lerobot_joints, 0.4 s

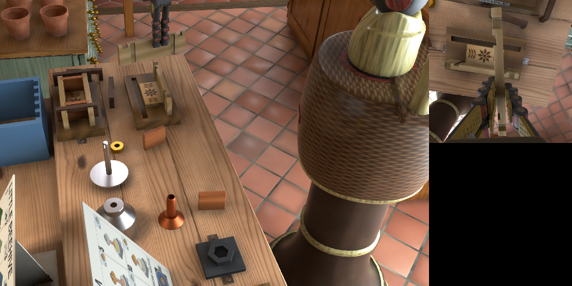R joints 15 25 32 83 0 40 -48, 617 -157 186, 0 0 -100, 55 -83 0, 13. Torso joints 383. Base. Camera 362 1116 941, 4 -75 -66, -99 -10 5
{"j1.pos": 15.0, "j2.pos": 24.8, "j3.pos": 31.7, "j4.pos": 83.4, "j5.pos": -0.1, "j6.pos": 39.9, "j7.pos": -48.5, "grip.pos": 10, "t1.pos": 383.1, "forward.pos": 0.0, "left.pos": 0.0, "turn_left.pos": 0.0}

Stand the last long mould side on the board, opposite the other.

{"j1.pos": 12.8, "j2.pos": 26.7, "j3.pos": 31.0, "j4.pos": 81.3, "j5.pos": 0.6, "j6.pos": 40.6, "j7.pos": -65.3, "grip.pos": 0, "t1.pos": 383.1, "forward.pos": 0.0, "left.pos": 0.0, "turn_left.pos": 0.0}
